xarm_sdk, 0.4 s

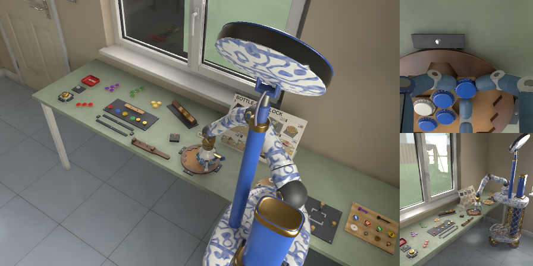R 285 473 12, -1 0 -100, -86 50 1, 30, tips 0 -24 133, 20 11 133, -19 10 133. Base. Camera -763 -34 1352, 64 34 -69, 52 -85 6
arm.set_servo_cartesian([285.4, 472.6, 12.2, 179.6, 0.1, -120.3])
arm.set_gripper_position(177)
arm.move_thumb(0.0, -23.7, 132.7)
arm.move_index(19.7, 11.2, 132.8)
arm.move_middle(-19.4, 10.5, 132.9)
base.move(0.0, 0.0, 0.0)

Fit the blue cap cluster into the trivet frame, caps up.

arm.set_servo_cartesian([285.3, 471.7, 11.9, 179.6, 0.1, -120.3])
arm.set_gripper_position(196)
arm.move_thumb(0.0, -26.2, 132.8)
arm.move_index(20.7, 11.7, 132.8)
arm.move_middle(-20.4, 11.0, 133.0)
base.move(0.0, 0.1, 0.0)
